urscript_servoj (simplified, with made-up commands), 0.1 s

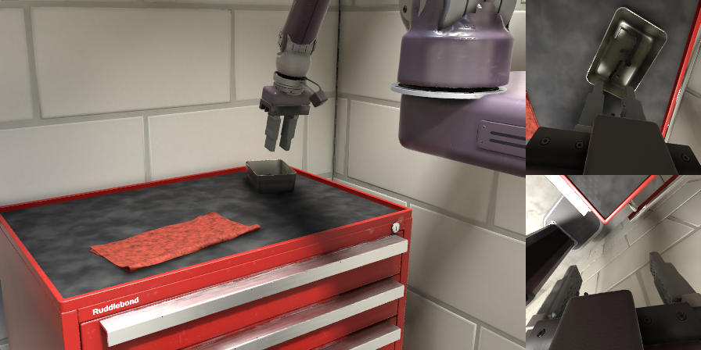R joints -12 7 39 115 2 18 -49, 338 -130 174, 1 2 -100, 85 -52 0, 94. L joints -18 63 7 65 -11 34 23, 602 37 108, 21 4 -98, -6 -100 -6, 27. Torso joints 937. Camera -375 751 378, 79 -55 -27, -57 -82 1
right: servoj([-0.2018, 0.1304, 0.6738, 2.0069, 0.0397, 0.3197, -0.8572])
right: rq_move(0)
left: servoj([-0.3146, 1.1035, 0.1155, 1.1386, -0.1908, 0.6008, 0.3944])
left: rq_move(182)
set_torso([0.937])

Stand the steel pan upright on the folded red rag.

right: servoj([-0.2067, 0.1337, 0.6699, 2.0051, 0.0061, 0.3275, -0.8204])
left: servoj([-0.3712, 1.1869, 0.0650, 1.0240, -0.1599, 0.6661, 0.1898])
